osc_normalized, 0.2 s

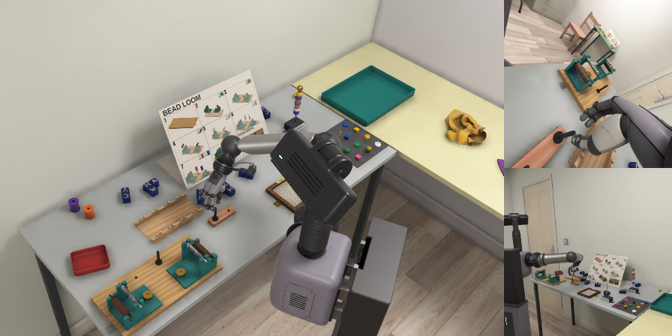R 419 -292 892, 0 0 -100, 25 97 0, 22, tips 13 22 105, 20 57 105, 5 57 105, -8 34 55. Base. Camera -48 847 2210, 22 -70 -68, -93 -35 7

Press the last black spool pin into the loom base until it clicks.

[0.000, 0.000, 0.000, 0.000, 0.000, 0.000, 0.44, 0.000, 0.000, 0.000, 0.000, 0.000, 0.000, 0.000, 0.000, 0.000, 0.000, 0.000, 0.000, 0.000, 0.000, 0.000]
